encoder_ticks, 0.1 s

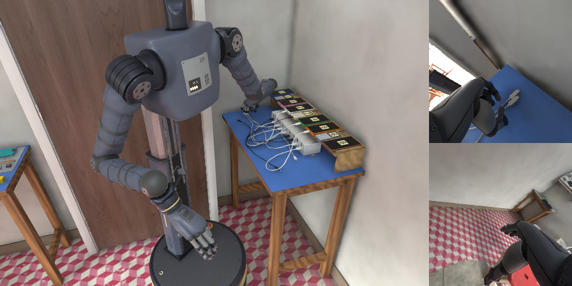R joints -28 13 17 132 29 -71 -14, 340 -301 140, 0 0 -100, 99 17 0, 96, tips 15 -12 123, 21 106 124, 4 106 125, -13 107 122, -28 104 102. L joints 4 33 110 48 -53 -95 121, -98 654 23, -11 1 -99, 74 67 -7, 5, tips 17 -32 106, 18 -62 108, 6 -43 74, -10 -40 66, -22 -39 60. Torso joints 856. Base. Camera 752 -672 830, -55 64 -54, 78 62 -5
1734,2198,2243,3545,2374,1243,1890,96,15,-12,123,21,106,124,4,106,125,-13,107,122,-28,104,102,2091,2421,3305,2596,1449,964,3428,5,17,-32,106,18,-62,108,6,-43,74,-10,-40,66,-22,-39,60,856,0,0,2048

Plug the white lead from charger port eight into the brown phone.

1734,2198,2243,3545,2374,1243,1890,96,15,-12,123,21,106,124,4,106,125,-13,107,122,-28,104,102,2052,2470,3335,2483,1461,995,3474,5,17,-32,106,17,-62,108,6,-43,74,-10,-40,65,-21,-39,60,856,0,0,2048
